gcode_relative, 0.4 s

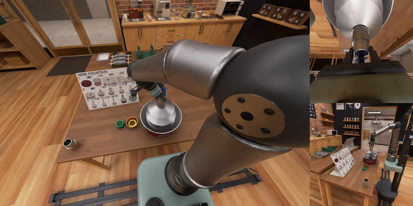R 391 35 294, 14 -52 -84, 97 26 1, 46. Base. Camera 8 138 710, 63 -10 -77, -16 -99 0

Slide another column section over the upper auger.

G91 G1 X0.2 Y-0.2 Z-1.0 A0.0 B0.0 C0.0 S62.0
